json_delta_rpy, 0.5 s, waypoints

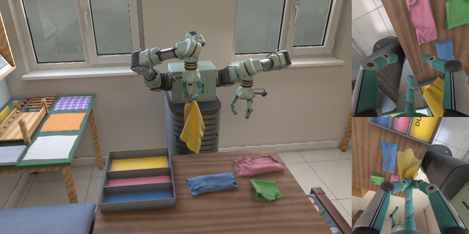R 472 -90 395, 0 0 -100, -97 26 0, 2, tips 0 -6 147, 1 8 146, -13 3 141. L 441 188 280, 0 0 -100, 99 13 0, 60, tips 0 38 146, 33 -20 147, -33 -19 146. Base. Camera 1727 -330 973, -88 12 -47, 14 99 -2

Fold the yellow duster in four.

{"right": {"position": {"x": 0.1, "y": -0.1, "z": 0.0}, "grip": 0.14, "thumb": {"thumb_x": 0.0, "thumb_y": 24.7, "thumb_z": -16.6}, "index": {"index_x": -25.3, "index_y": -22.0, "index_z": -26.0}, "middle": {"middle_x": 18.7, "middle_y": -5.8, "middle_z": -10.3}}, "left": {"position": {"x": -0.1, "y": 0.2, "z": 0.0}, "thumb": {"thumb_x": 0.0, "thumb_y": 0.7, "thumb_z": 0.1}, "index": {"index_x": -0.1, "index_y": -0.1, "index_z": 0.0}, "middle": {"middle_x": 0.3, "middle_y": 0.0, "middle_z": 0.0}}, "base": {"forward": 0.0, "left": 0.1, "turn_left": 0.0}}
